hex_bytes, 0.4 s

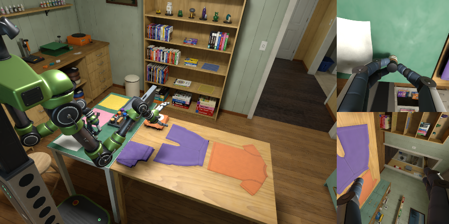R 32 775 1046, 68 31 66, -3 -89 46, 126, tips 0 -75 146, 12 74 147, -12 74 147. L -462 978 1063, 0 100 0, 94 0 -34, 13, tips 0 16 145, 12 -15 147, -12 -13 146. Base. Camera 1895, 3 58 81, 100 -6 0

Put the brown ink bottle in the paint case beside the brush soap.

7FE7FE804800800800000800800800800800800800800800B958E37FC800800800FF3800800800800800800800800800800800800
